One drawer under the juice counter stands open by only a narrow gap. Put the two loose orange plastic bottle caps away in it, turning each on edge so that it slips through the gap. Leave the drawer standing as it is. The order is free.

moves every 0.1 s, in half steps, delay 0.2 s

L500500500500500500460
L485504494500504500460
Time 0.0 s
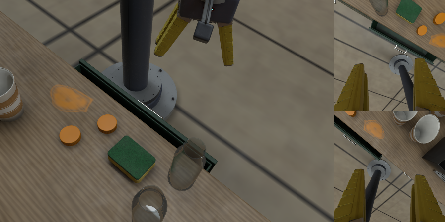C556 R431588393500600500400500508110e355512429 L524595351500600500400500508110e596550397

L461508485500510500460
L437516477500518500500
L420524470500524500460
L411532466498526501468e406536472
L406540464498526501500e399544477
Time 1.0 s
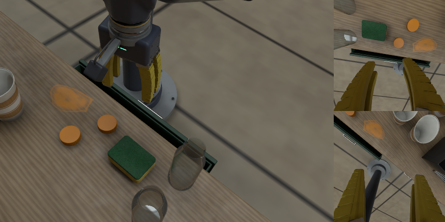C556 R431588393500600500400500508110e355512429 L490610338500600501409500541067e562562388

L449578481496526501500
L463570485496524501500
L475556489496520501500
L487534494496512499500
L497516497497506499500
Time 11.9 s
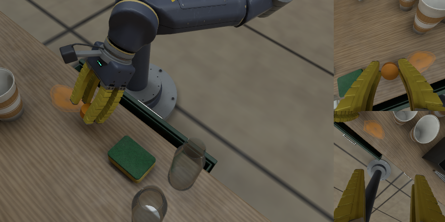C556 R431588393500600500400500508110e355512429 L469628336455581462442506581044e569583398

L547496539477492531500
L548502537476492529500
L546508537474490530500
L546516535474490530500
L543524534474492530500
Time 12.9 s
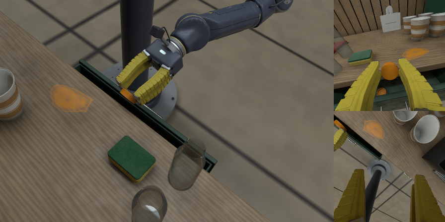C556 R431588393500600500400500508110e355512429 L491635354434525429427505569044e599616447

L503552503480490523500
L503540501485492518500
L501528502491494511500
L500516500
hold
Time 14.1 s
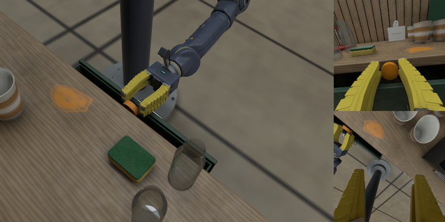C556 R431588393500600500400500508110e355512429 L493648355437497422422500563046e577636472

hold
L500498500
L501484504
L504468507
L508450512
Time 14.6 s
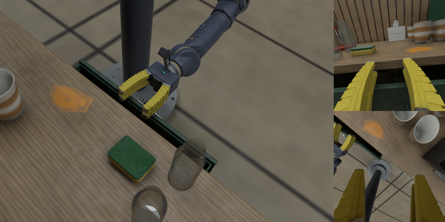C556 R431588393500600500400500508110e355512429 L493648355437497422422500563067e577636472

L511438515
L518430523
L524428528
L527434531
L525444532
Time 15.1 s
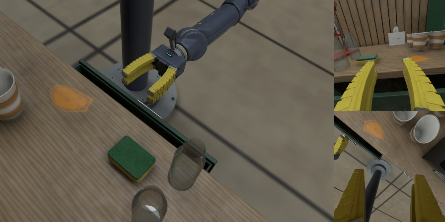C556 R431588393500600500400500508110e355512429 L496633360438497422422500562067e585633474

L522460528
L518472522
L510486511
hold
hold
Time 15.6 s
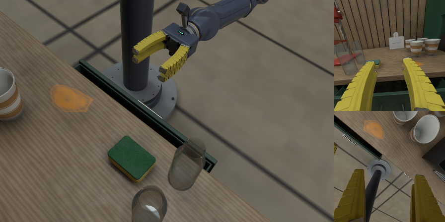C556 R431588393500600500400500508110e355512429 L502621367437497422422500563067e595629478

hold
hold
hold
hold
hold
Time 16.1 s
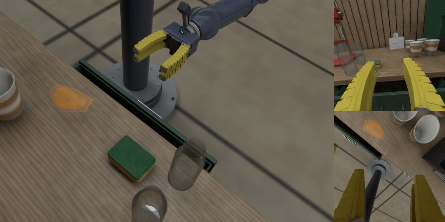C556 R431588393500600500400500508110e355512429 L502621367437497422422500563067e596629478

hold
hold
hold
hold
hold
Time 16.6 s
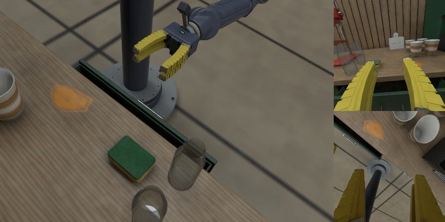C556 R431588393500600500400500508110e355512429 L502621367437497422422500563067e596629478

done
